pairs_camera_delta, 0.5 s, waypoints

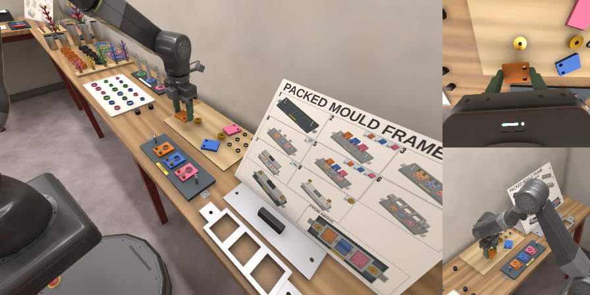R -134 -120 714, -1 72 70, 76 46 -46, 56. Camera 482, 2 -72 -69

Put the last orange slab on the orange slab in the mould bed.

position x=-27 y=+45 z=-47 rotation rx=-1.2 ry=+34.3 rz=+33.8 grip=-3
